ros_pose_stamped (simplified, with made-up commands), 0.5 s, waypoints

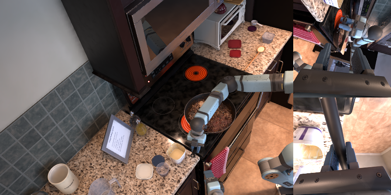R 700 -110 102, 14 27 -95, -89 46 0, 19. L 678 93 169, 9 -95 -31, -4 -31 95, 50. Camera 792 646 1450, 8 -66 -74, -98 8 -18
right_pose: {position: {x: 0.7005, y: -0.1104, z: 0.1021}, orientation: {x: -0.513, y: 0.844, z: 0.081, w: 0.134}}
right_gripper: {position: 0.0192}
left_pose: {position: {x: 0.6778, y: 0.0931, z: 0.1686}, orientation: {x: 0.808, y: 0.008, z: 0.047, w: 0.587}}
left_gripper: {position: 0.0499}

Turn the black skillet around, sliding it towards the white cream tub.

right_pose: {position: {x: 0.6752, y: -0.1003, z: 0.1041}, orientation: {x: -0.561, y: 0.814, z: 0.085, w: 0.127}}
right_gripper: {position: 0.0451}
left_pose: {position: {x: 0.6768, y: 0.0926, z: 0.1694}, orientation: {x: 0.809, y: 0.009, z: 0.047, w: 0.586}}
left_gripper: {position: 0.0490}
